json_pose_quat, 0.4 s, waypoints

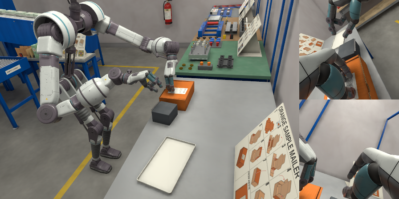R 693 -211 981, 74 5 -67, 67 -18 72, 11, tips 22 36 153, 23 81 155, 9 54 93. L 725 -48 901, 7 0 -100, -19 98 -2, 25, tips 21 -35 153, 30 -81 154, 6 -81 154. Base. Camera 1089 -1250 1565, -34 79 -51, 93 34 -10
{"right": {"position": [0.693, -0.211, 0.981], "rotation": [0.242, 0.694, 0.594, 0.327], "gripper": 0.011, "thumb": [0.022, 0.036, 0.153], "index": [0.023, 0.081, 0.155], "middle": [0.009, 0.054, 0.093]}, "left": {"position": [0.725, -0.048, 0.901], "rotation": [0.036, -0.095, 0.995, -0.005], "gripper": 0.025, "thumb": [0.021, -0.035, 0.153], "index": [0.030, -0.081, 0.154], "middle": [0.006, -0.081, 0.154]}, "base": [0.000, 0.000, 0.000]}

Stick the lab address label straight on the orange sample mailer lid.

{"right": {"position": [0.694, -0.211, 0.980], "gripper": 0.012, "index": [0.023, 0.081, 0.154]}, "left": {"position": [0.725, -0.048, 0.913], "rotation": [0.035, -0.094, 0.995, -0.006], "index": [0.029, -0.081, 0.154]}}
